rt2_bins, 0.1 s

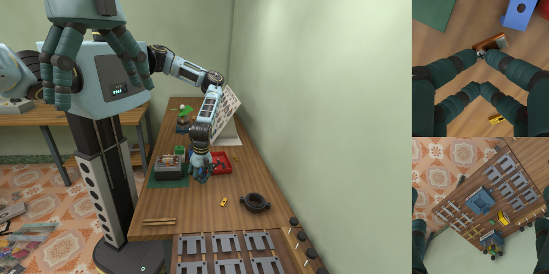R 400 -299 507, 0 0 -100, 18 98 0, 112, tips 19 -66 131, 19 66 131, -19 66 132, -19 -66 131. L 393 53 53, 1 0 -100, 56 83 0, 6, tips 19 11 131, 19 -10 131, -19 -6 130, -19 6 130. Base. Camera 659 -496 582, -36 80 -48, 90 43 3

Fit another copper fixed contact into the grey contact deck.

0 128 128 128 128 128 128 0 128 128 128 128 128 128 128 128 128 128 128 128 128 128 128 128 128 128 255 128 128 128 128 128 128 128 128 128 128 128 128 128 128 128
